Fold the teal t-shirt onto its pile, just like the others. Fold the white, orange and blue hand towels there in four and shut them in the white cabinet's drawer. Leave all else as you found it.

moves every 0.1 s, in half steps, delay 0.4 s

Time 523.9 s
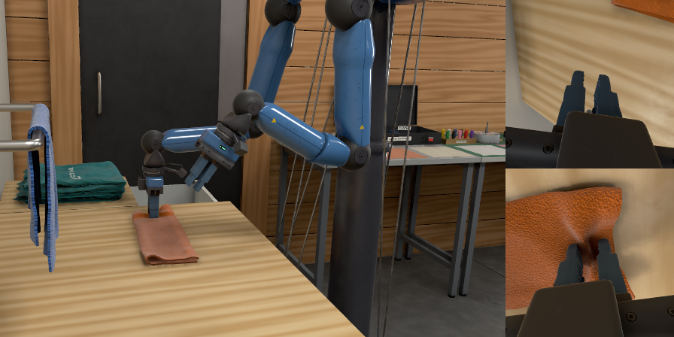C513 R426643681500600500471500596019e499570709 L466590580446582483579557524014e565572619

hold
R501508501499500499493
R501508501499500499493
hold
hold
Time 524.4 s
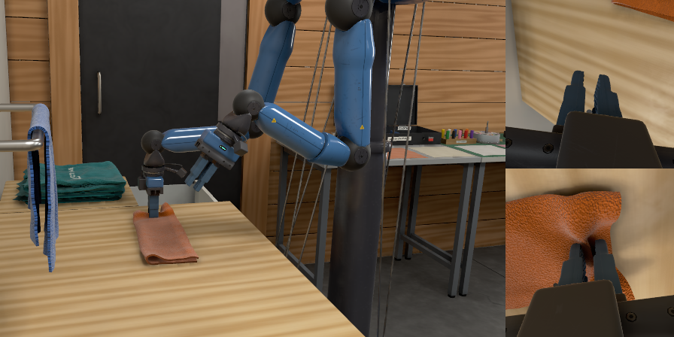C513 R426643681499600500471500596014e499570709 L466590580446582483579557524014e565572619

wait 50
R501492501
R501480501
R501468501503502500500
R504454501
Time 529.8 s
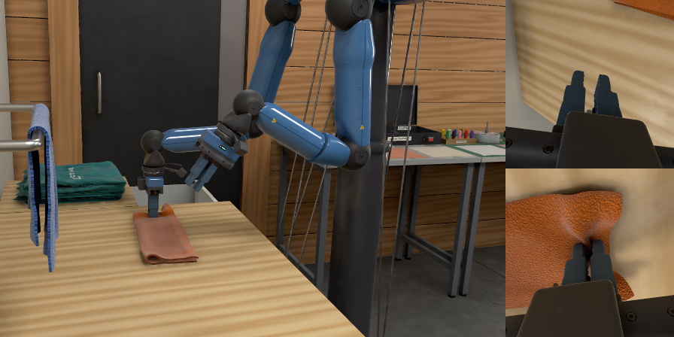C513 R426643681500600499470501596008e499570709 L466590580446582483579557524014e565572619

R506444503
R504442504
R503444506499498501500
R503444511499498504500
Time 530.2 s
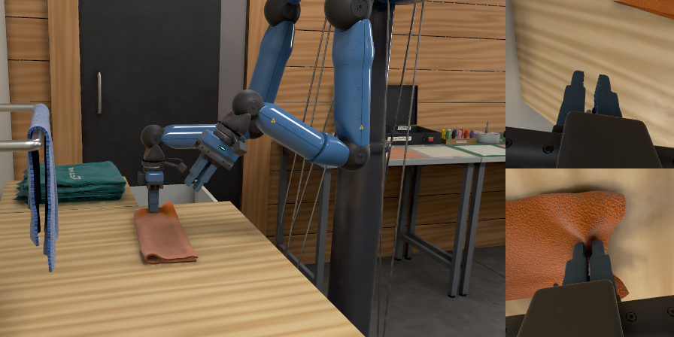C513 R426636681500600500471500596007e501571709 L466590580446582483579557524014e565572619

R504444515499498507500
R506446517499498507500
R506446517497498506500
R504446515497498506500
